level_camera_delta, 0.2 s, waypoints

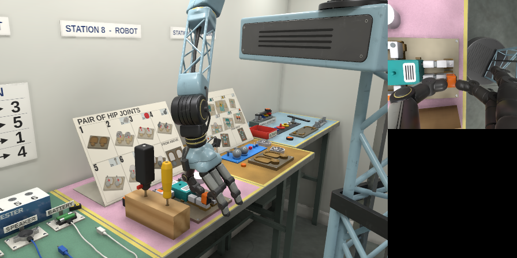R 44 451 872, 19 98 11, 73 -6 -68, 15, tips 0 -22 157, 30 95 176, 0 16 160, -30 94 176. Camera 510, 0 27 96, 100 -1 0

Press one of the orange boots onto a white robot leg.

R504500500500500500485t500509495i500500500m500483490r500500500
